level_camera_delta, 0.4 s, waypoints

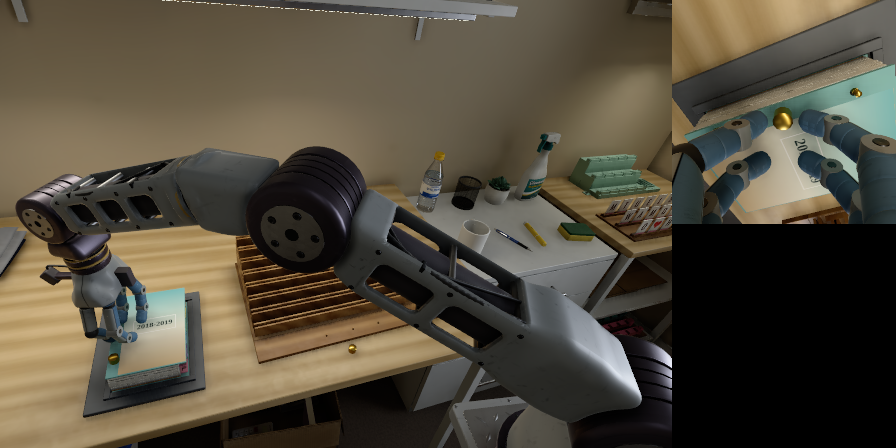R -321 581 444, 13 99 0, 1 0 100, 23, tips 19 -20 147, 18 19 147, -18 19 146, -18 -19 147. Base. Camera 1458, 6 58 81, 100 -10 0

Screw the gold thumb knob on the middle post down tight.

R494499513499395500499i500500500m500499500r500500500 B500500500
